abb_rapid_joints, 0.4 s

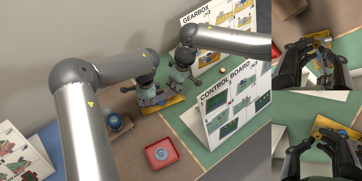R joints 78 14 -97 66 -75 -6 17, 591 -84 70, 0 1 -100, -57 82 1, 13, tips 0 -13 143, 23 14 146, 0 17 147, -23 5 143. L joints 97 7 -132 81 -50 12 -25, 559 68 70, 0 0 -100, 98 -19 0, 11, tips 0 13 144, 23 -15 146, 0 -16 147, -23 -4 143. Torso joints 816. Base. Camera 157 172 961, 45 -7 -89, -25 -97 -5
T_ROB_R: MoveAbsJ [78.0,14.4,-97.0,66.0,-75.5,-6.3,16.6], vmax, fine, tool0;
T_ROB_R: g_MoveTo 12.8;
T_ROB_R: Set_thumb [0.0,-13.2,143.1];
T_ROB_R: Set_index [23.0,14.4,146.2];
T_ROB_R: Set_middle [0.0,17.3,147.1];
T_ROB_R: Set_ring [-23.0,5.0,142.5];
T_ROB_L: MoveAbsJ [96.7,7.4,-131.5,80.9,-50.2,12.5,-25.2], vmax, fine, tool0;
T_ROB_L: g_MoveTo 11.0;
T_ROB_L: Set_thumb [0.0,13.1,143.7];
T_ROB_L: Set_index [23.0,-14.7,146.4];
T_ROB_L: Set_middle [0.0,-15.6,146.5];
T_ROB_L: Set_ring [-23.0,-4.5,142.7];
Set_torso [815.9];
Set_base [0.0,0.0,0.0];

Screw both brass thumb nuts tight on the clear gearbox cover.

T_ROB_R: MoveAbsJ [75.0,15.8,-90.7,65.5,-79.0,-11.1,66.5], vmax, fine, tool0;
T_ROB_R: g_MoveTo 0.0;
T_ROB_R: Set_thumb [0.0,1.7,136.2];
T_ROB_R: Set_index [23.0,3.6,142.3];
T_ROB_R: Set_middle [0.0,2.6,142.3];
T_ROB_R: Set_ring [-23.0,4.7,142.4];
T_ROB_L: MoveAbsJ [99.5,6.5,-136.0,83.9,-46.1,13.5,-74.1], vmax, fine, tool0;
T_ROB_L: g_MoveTo 0.0;
T_ROB_L: Set_thumb [0.0,-4.7,135.2];
T_ROB_L: Set_index [23.0,-2.9,142.3];
T_ROB_L: Set_middle [0.0,-3.8,142.5];
T_ROB_L: Set_ring [-23.0,-4.7,142.6];
Set_torso [813.3];
Set_base [0.0,0.1,0.0];
